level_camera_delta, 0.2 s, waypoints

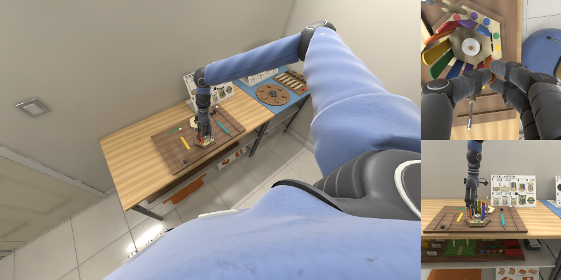R -47 745 568, -4 99 -10, 43 -7 -90, 0, tips 0 -10 175, 15 7 176, -15 8 178. Base. Head -20 55. Camera 897, 0 82 57, 100 0 0

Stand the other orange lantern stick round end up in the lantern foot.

R500500500500500500509t500492501i500507501m500509500 E501500
